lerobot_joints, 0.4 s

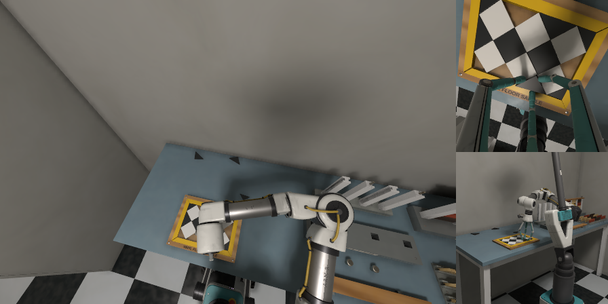R joints 123 11 -91 121 -79 79 30, 336 109 31, 5 11 -99, -19 -98 -11, 32, tips 0 -22 199, 19 11 199, -20 12 200. Torso joints 161. Base. Camera 279 13 861, 54 13 -83, 23 -97 0
{"j1.pos": 122.6, "j2.pos": 11.1, "j3.pos": -91.1, "j4.pos": 121.0, "j5.pos": -79.0, "j6.pos": 78.5, "j7.pos": 30.4, "grip.pos": 19, "thumb_x.pos": 0.0, "thumb_y.pos": -22.3, "thumb_z.pos": 199.2, "index_x.pos": 19.4, "index_y.pos": 11.5, "index_z.pos": 199.5, "middle_x.pos": -19.8, "middle_y.pos": 11.8, "middle_z.pos": 199.5, "t1.pos": 161.1, "forward.pos": 0.0, "left.pos": 0.0, "turn_left.pos": 0.0}

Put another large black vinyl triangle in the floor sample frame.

{"j1.pos": 122.6, "j2.pos": 11.5, "j3.pos": -91.0, "j4.pos": 121.6, "j5.pos": -79.0, "j6.pos": 78.5, "j7.pos": 30.6, "grip.pos": 18, "thumb_x.pos": 0.0, "thumb_y.pos": -22.3, "thumb_z.pos": 199.1, "index_x.pos": 19.4, "index_y.pos": 11.5, "index_z.pos": 199.5, "middle_x.pos": -19.8, "middle_y.pos": 11.8, "middle_z.pos": 199.5, "t1.pos": 161.1, "forward.pos": 0.0, "left.pos": -0.1, "turn_left.pos": 0.0}
